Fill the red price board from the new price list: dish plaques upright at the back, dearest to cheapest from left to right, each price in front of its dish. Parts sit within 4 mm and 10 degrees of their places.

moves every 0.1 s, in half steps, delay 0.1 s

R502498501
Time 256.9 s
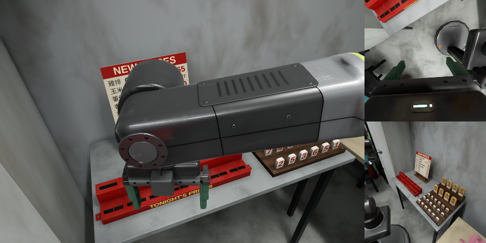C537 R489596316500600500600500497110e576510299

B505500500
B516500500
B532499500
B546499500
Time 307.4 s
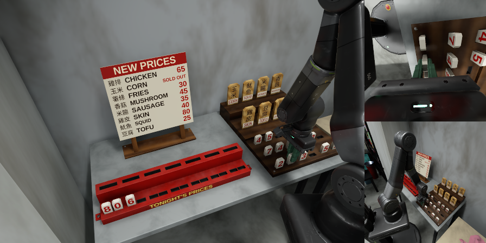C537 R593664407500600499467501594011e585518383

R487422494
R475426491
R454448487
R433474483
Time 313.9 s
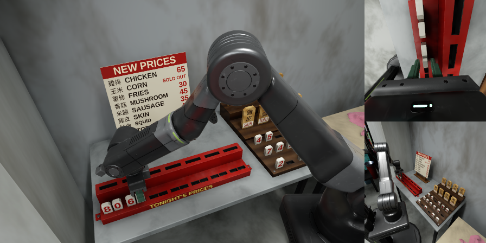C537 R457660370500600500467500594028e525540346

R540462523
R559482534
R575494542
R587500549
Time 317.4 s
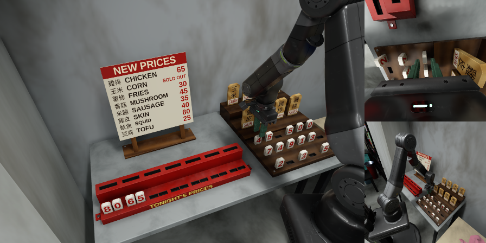C537 R570660436500600500467500594028e577523388

hold
R501510498
R501522498
R501534498
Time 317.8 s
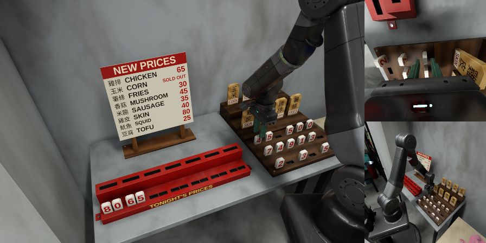C537 R570662436500600500467500594028e576524390

R501538498
R501532498
R501520498
R502510497
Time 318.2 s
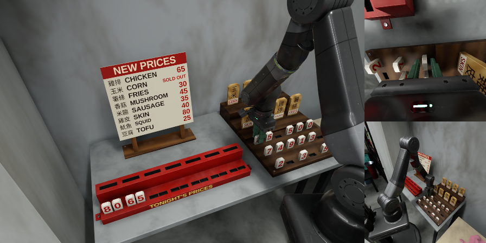C537 R570669436500600500467500594028e573528395

hold
hold
R501498498500500500472
hold
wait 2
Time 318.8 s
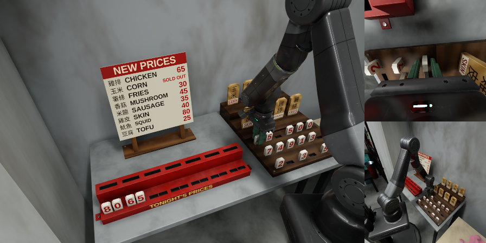C537 R570670436500600500467500594028e573528395

hold
hold
R501496498
R501490498
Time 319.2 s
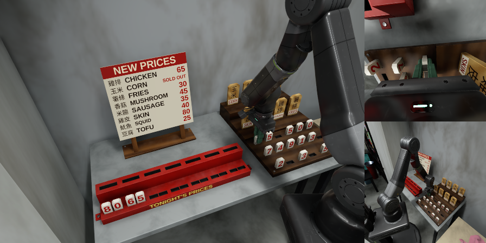C537 R570670436500600500467500594011e573528395

R501478498
R499454497
R496432495
R485418490
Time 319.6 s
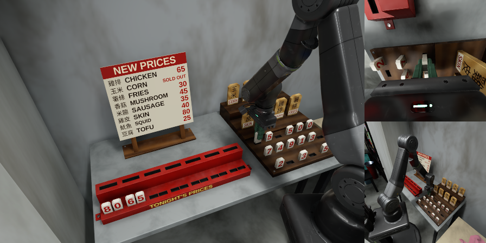C537 R569658435500600500467500594011e576523388

R475420484
R458438473
R443462463
R427482455
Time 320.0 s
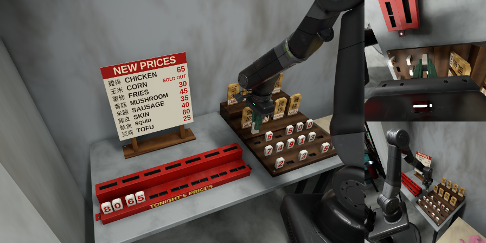C537 R559647429500600500467500594011e578516375

R417494448
R409498446
R407500445
R407500442
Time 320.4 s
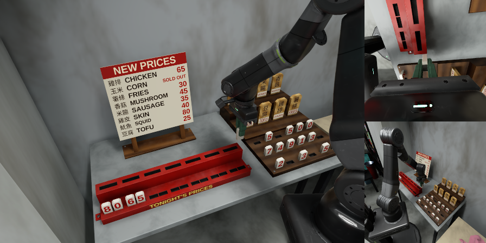C537 R539647418500600500467500594011e571516368

R407500442
R408498443
R407500445
R407500445
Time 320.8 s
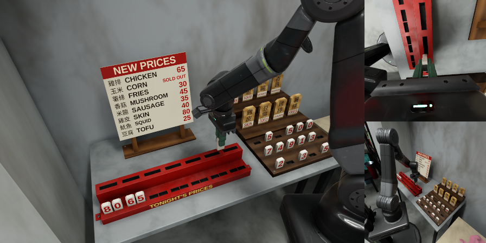C537 R522647407500600500467500594011e562518363

R407500445
R408498443
R408498443
R407500445
